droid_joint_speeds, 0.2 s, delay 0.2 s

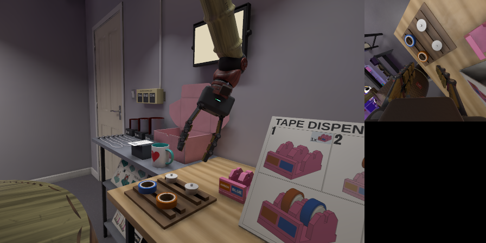R joints -9 25 25 88 11 67 -48, 504 128 168, -44 11 -89, 68 -61 -41, 64. Torso joints 301. Base. Camera 131 -220 308, 68 73 -12, 73 -68 2

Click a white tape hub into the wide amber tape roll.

[-0.15, -0.12, 0.10, 0.10, -0.18, -0.46, -0.37, 0.52, 0.000, 0.000, 0.000, 0.00]
